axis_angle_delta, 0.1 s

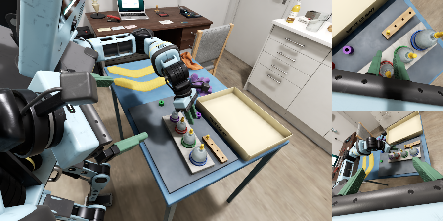R 317 -166 420, 58 64 -50, 49 -77 -41, 110. L 552 81 116, 38 -25 -89, -56 -83 -1, 27. Base. Camera 356 -393 638, 12 70 -70, 99 -11 7

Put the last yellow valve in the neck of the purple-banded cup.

right position: 0.0 0.0 0.0
left position: 1.7 -0.6 -0.7; rotation: -0.17 -0.20 -0.96 9.4
